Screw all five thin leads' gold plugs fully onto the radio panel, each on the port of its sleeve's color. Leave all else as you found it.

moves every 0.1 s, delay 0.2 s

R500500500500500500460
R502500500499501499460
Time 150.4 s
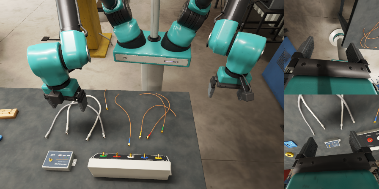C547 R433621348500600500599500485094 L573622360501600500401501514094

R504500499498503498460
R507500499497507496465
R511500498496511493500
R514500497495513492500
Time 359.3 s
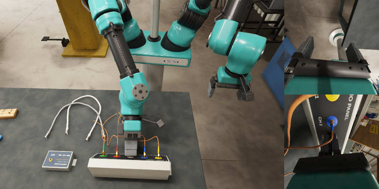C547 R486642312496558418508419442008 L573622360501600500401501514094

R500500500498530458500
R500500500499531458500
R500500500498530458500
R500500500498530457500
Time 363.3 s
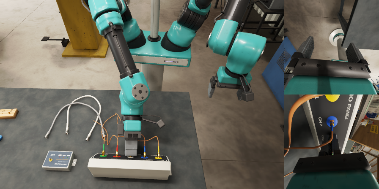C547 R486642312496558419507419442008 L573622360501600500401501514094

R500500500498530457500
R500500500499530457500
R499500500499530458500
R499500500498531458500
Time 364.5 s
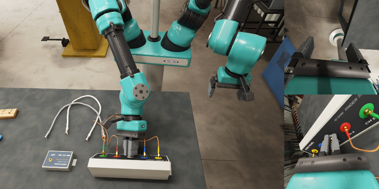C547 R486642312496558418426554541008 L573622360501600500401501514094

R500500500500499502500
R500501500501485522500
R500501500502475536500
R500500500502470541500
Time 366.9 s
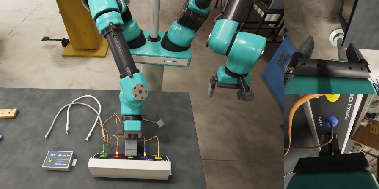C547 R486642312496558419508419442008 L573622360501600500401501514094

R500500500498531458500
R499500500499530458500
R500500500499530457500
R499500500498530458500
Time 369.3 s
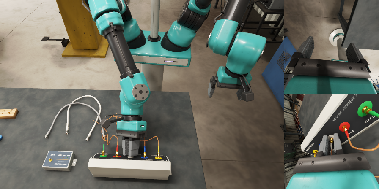C547 R486642312496558418417544535016 L573622360501600500401501514094

R500500500502470543500
R500500500502470543500
R500500500502470542500
R500500500502469542500
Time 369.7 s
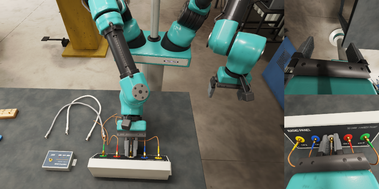C547 R486642312496558419402481492016 L573622360501600500401501514094

R500500500502469542500
R500500500501470542500
R500500500501470542500
R500500500502470543500
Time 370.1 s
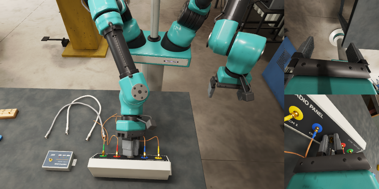C547 R486642312496558419445431453016 L573622360501600500401501514094

R500500500502470543500
R500500500502469543500
R500500500502472539485
hold
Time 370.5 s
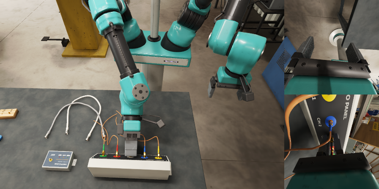C547 R486642312496558418522421443016 L573622360501600500401501514094

R500500500500501498500
R500500500499515478500
R500500500498525464500
R500500500498530459500
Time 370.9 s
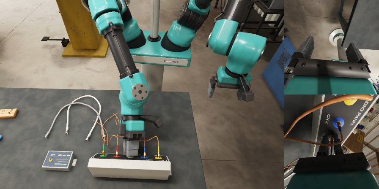C547 R486642312496558419543427446010 L573622360501600500401501514094

R500500500499531457500
R500500500498530457500
R500500500498530458500
R500500500498530458500
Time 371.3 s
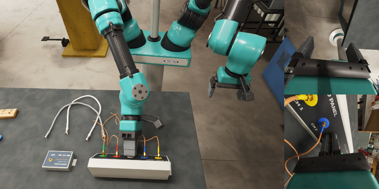C547 R486642312496558419468422446008 L573622360501600500401501514094

R500500500498530458500
R500500500498530457500
R500500500499530457500
R500500500499530458500
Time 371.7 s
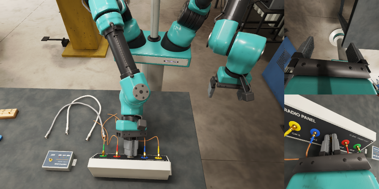C547 R486642312496558418410462478008 L573622360501600500401501514094

R500499500498530458500
R500499500498530458500
R499499500498530458500
R499499500498530458500
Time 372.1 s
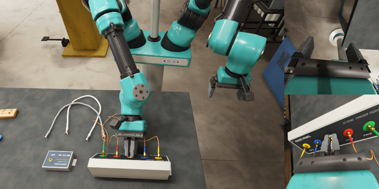C547 R486642312496558418406525522008 L573622360501600500401501514094

R499500500499528461510
R499500500500515479508
R499500500500499501500
R500500500501485522500
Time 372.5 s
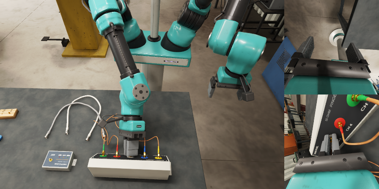C547 R486642312496558418451570552012 L573622360501600500401501514094

R500500500502475536500
R500500500502470542500
R500500501502469542500
R501500501502470542500
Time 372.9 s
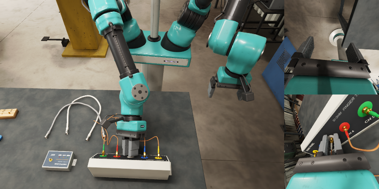C547 R486642312496558419417544535016 L573622360501600500401501514094

R500500500501470543500
R500500499501469543500
R500500500502470542500
R500500500502470542500
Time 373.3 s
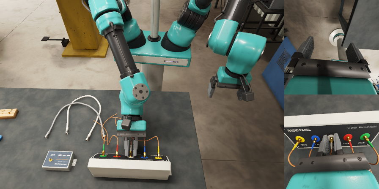C547 R486642312496558418401489497016 L573622360501600500401501514094

R500500500502470542500
R500500500502470542500
R500500500502470543500
R500500500502470542500
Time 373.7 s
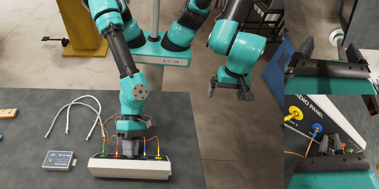C547 R486642312496558419446430453016 L573622360501600500401501514094

R500500500502469542500
R500500500502469542500
R500500500501472539485
hold
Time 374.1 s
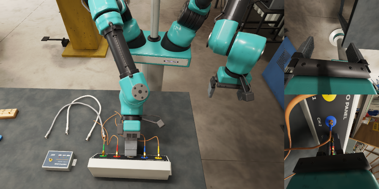C547 R486642312497558419522421443016 L573622360501600500401501514094

R500500500500501499500
R500501500500516478500
R500501500499526464500
R500500500498530458500
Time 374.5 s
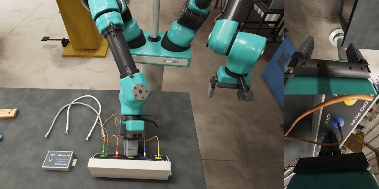C547 R486642312496558418543427447008 L573622360501600500401501514094

R500500500498530458500
R500500500498530458500
R500500500498530457500
R500500500498530458500
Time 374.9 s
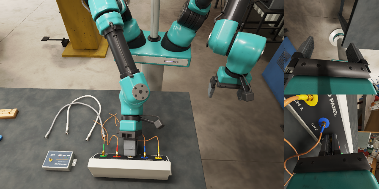C547 R486642312496558418468422446008 L573622360501600500401501514094

R500500500499530457500
R500500500499530458500
R500500500498530458500
R500500500498530458500
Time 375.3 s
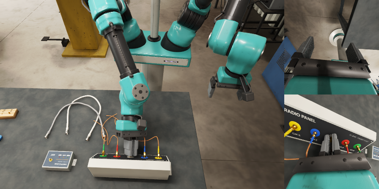C547 R486642312497558419410463477008 L573622360501600500401501514094

R500500500498530458500
R499500500498531457500
R499500500499530457500
R499500500499530458500
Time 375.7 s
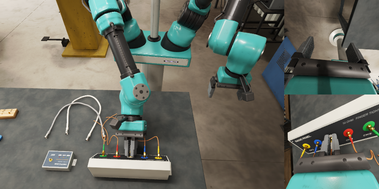C547 R486642312496557418406525522008 L573622360501600500401501514094

R499500500498528461500
R499500500499518476500
R499500500500506491500
hold
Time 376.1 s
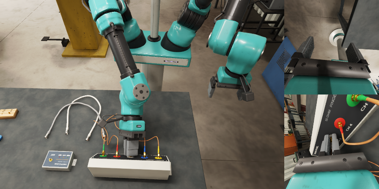C547 R486642312496557418452571552008 L573622360501600500401501514094

hold
R499500500500497505510
R499500500501493511508
R499500500501484524500
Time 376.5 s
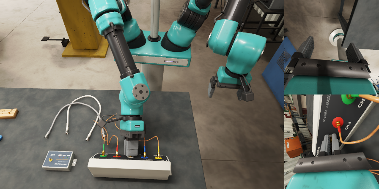C547 R486642312497558418455572553008 L573622360501600500401501514094

R500500500501474536500
R501500501502470542500
R500500500502470543500
R500500500502470543500
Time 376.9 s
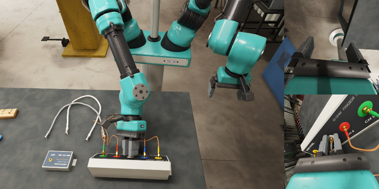C547 R486642312496558418417544535016 L573622360501600500401501514094

R500500500502470542500
R500500500502470542500
R500500500502470542500
R500500500502470542500
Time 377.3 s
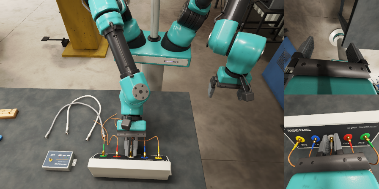C547 R486642312496558418402482492016 L573622360501600500401501514094

R500500500502469542500
R500500500502469543500
R500500500501470543500
R500500500501470542500
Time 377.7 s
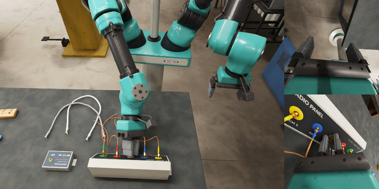C547 R486642312496558419437435457016 L573622360501600500401501514094

R500500500502470542500
R500500500502470542500
R500500500502473539485
hold
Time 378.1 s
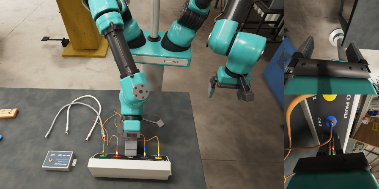C547 R486642312496558418522421443016 L573622360501600500401501514094

R500500499500501498500
R500501500499515478500
R500501500499525464500
R500500500499529458500
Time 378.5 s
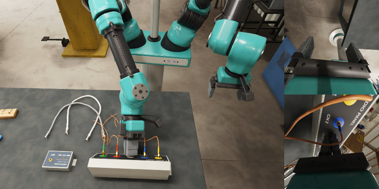C547 R486642312496558418548429448008 L573622360501600500401501514094

R500500500498531457500
R500500500498531458500
R500500500498530458500
R500500500498530457500
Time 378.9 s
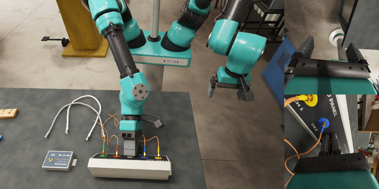C547 R486642312496558418477420444008 L573622360501600500401501514094

R500500500498530458500
R500500500498530458500
R500500500498530458500
R500500500499530457500
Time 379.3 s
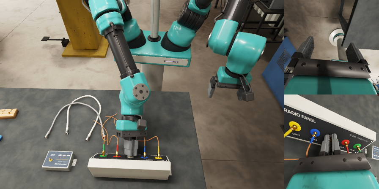C547 R486642312496558418410462478008 L573622360501600500401501514094

R500500500499530457500
R499500500498531457500
R499500500498530458500
R500500500498530458500
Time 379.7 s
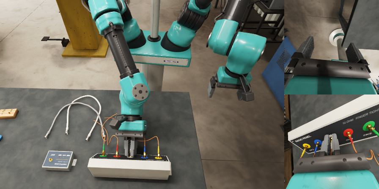C547 R486642312496558418406526522008 L573622360501600500401501514094

R499500500499528461510
R499500500500515479508
R500500500500499501500
R501500500501484522500
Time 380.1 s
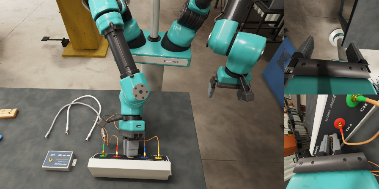C547 R486642312496558419451570552015 L573622360501600500401501514094

R500500500502474536500
R500500500502471541500
R500500500501470543500
R500500500501469543500
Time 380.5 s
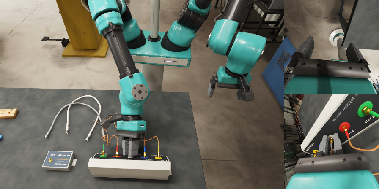C547 R486642312496558419417544535016 L573622360501600500401501514094

R500500500502469543500
R500500500502470542500
R500500500502470542500
R500500500502470542500
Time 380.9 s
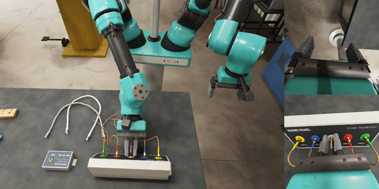C547 R486642312496558418402481491016 L573622360501600500401501514094

R500500500502470542500
R500500500501470542500
R500500500501470543500
R500500500502470543500
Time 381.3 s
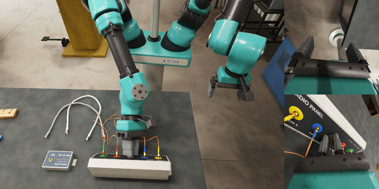C547 R486642312496558419437435457016 L573622360501600500401501514094

R500500500502470542500
R500500500502469542500
R500500500502472539485
hold
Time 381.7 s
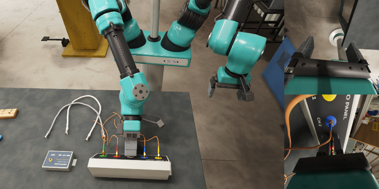C547 R486642312496558418522421443016 L573622360501600500401501514094

R500500500500501499500
R500501500499516478500
R500501500499526464500
R500500500498529458500
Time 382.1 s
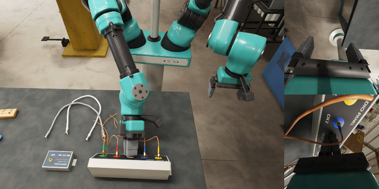C547 R486642312496558418543427447008 L573622360501600500401501514094

R500500500498530457500
R500500500499530458500
R500500500499530458500
R500500500498531457500
